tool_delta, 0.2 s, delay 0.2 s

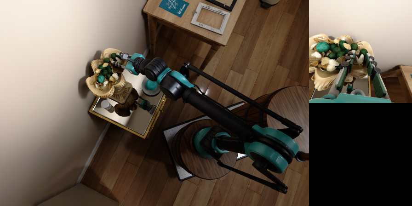R -173 918 404, -71 57 42, 51 0 86, 32. Camera 1294, 0 98 20, 100 0 0

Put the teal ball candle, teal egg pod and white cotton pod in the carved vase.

R504500496500500500510
